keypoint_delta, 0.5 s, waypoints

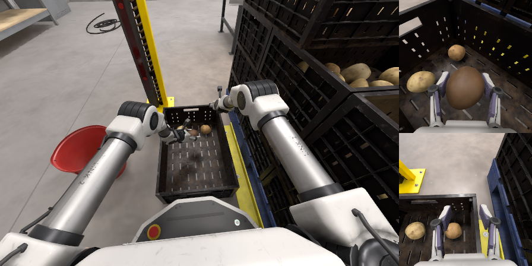R 108 630 718, -7 65 76, 100 0 10, 60. L -35 725 546, 56 63 54, 70 -1 -72, 66. Camera 878, 0 79 61, 100 0 0

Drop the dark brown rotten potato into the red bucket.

R500500500500500500500500500 L345378477478502537475499505
